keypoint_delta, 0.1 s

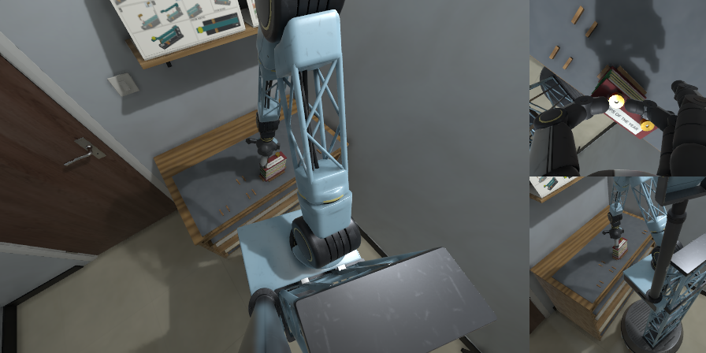R 10 789 558, 0 100 0, 24 0 97, 23, tips 0 -25 158, 30 97 175, 0 21 160, -30 98 175. Base. Camera 1736, 0 86 50, 100 0 0

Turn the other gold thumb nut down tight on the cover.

R499500500510500492491500509t500498500i500517490m500504500r500518490 B500500500
